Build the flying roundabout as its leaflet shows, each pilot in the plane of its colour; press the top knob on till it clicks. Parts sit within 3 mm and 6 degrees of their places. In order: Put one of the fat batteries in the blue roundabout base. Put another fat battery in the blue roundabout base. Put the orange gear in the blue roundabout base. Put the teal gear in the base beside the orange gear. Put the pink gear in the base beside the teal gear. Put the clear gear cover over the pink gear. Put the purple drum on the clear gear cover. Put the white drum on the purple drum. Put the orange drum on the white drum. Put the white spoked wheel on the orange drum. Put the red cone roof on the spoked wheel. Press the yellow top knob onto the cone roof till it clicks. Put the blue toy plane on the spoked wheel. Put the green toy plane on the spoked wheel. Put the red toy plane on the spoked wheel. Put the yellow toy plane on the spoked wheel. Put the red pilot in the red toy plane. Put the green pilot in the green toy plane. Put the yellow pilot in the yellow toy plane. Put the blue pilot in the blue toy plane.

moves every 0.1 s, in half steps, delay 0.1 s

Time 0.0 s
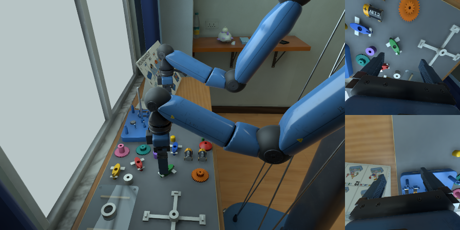C534 R489636484500600500507500400094e561601457 L487636380500600500507500400094e560596353

hold
R502498494500500506500
R502496486498500512500
R504494476498500520500
R506490470498500528500
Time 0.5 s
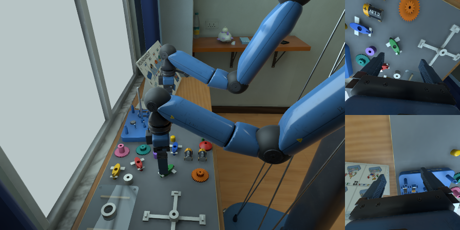C534 R489635482493600499507500400094e564602456 L487636380500600500507500400094e560596353

R508490466498500530500
R506490468498500530500
R504492474498500524500
R504494480498500516500
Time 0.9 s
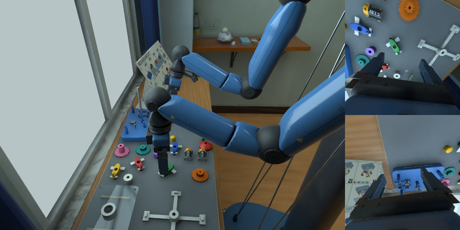C534 R491633475472596498507500400094e576606451 L487636380500600500507500400094e560596353

R502496488498500510500
R500498496
hold
hold
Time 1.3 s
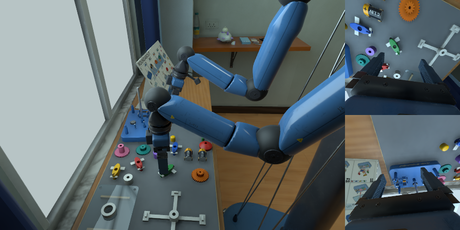C534 R491632473466594498507500400094e581607450 L487636380500600500507500400094e560596353

hold
B500499496
B500496486
B500491472
B499487459
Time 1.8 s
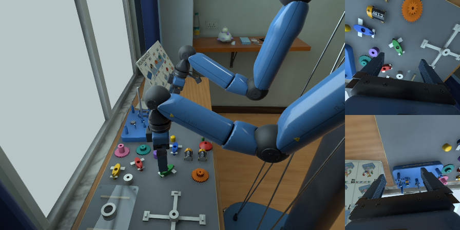C534 R494632477466594499504500400094e582607451 L487636385500600500504500400094e559596355

B498484448
L502498506 B498481439
B498479432
B498478428
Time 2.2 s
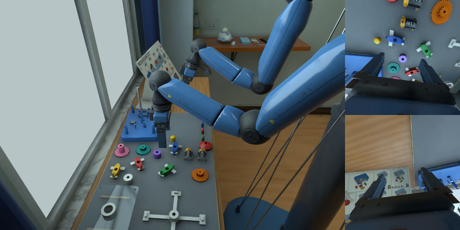C534 R510632506466594504487500401094e592607463 L488636415500600500487500401094e555596371

B498479427
B498479430
B498480435
B499483443
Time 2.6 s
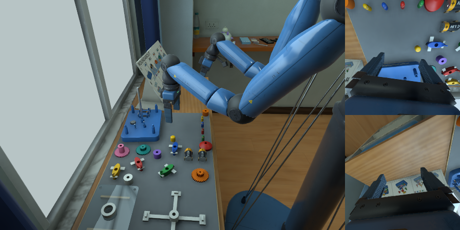C534 R538632536468594511466500406094e609607477 L497636453500600500466500406094e552596396

B499486452
B499489464
B500493478
hold
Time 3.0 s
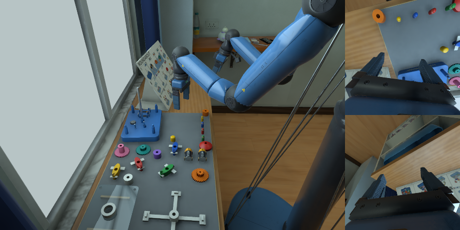C534 R559632552469594516453500411094e623607485 L507636475500600500453500412094e554596414

hold
hold
hold
hold
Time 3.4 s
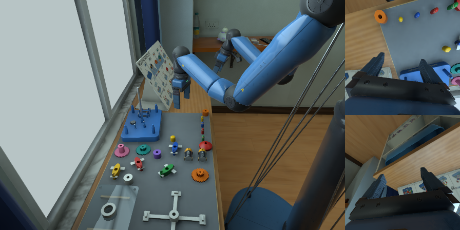C534 R559632552470594516453500412094e623607485 L506636475500600500453500412094e554596414

hold
L502500486502508504460
L500502468504516508460
L500504452506524510460
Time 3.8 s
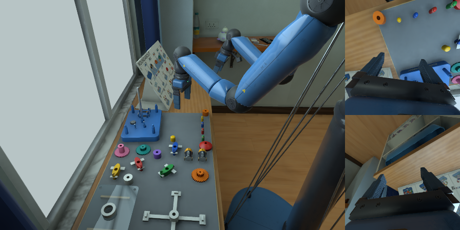C534 R559632552470594516453500412094e623607485 L507636473498600501450500414094e555597412

L500506442508530512500
L500506438510530512460
L502506440510530512471
L502506442512532512500
